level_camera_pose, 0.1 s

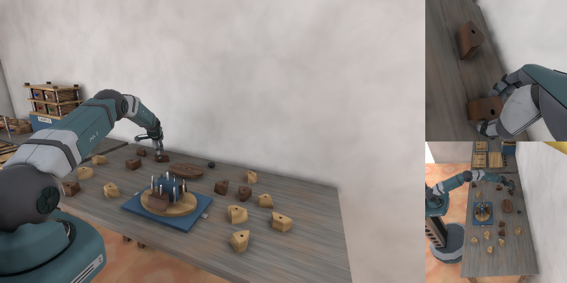R -267 478 1100, 18 98 3, -14 -1 99, 45, tips 15 16 124, 24 74 126, 6 78 125. Base. Camera 514, 1 34 94, 100 -3 0
R433619525518598503486499599045t500500500i500500500m500500500 B500500500

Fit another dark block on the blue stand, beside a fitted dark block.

R433620525527596508474499596030t500505500i499498500m500497499
